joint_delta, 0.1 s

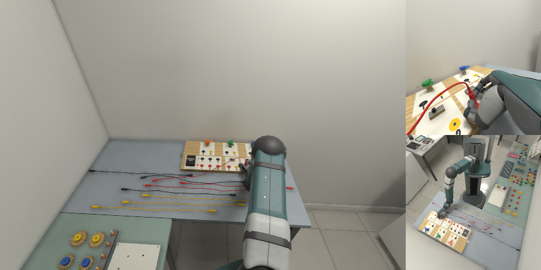R joints 36 70 95 -49 64, 621 -362 33, 80 8 -59, 14 -99 5, 0, tips 19 35 106, 20 56 108, 6 45 63. Torso joints 710. Base. Camera 19 142 873, 72 -29 -63, -37 -93 0

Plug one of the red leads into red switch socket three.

R500480499566446499t500511495i501491495m500500501 B500500500
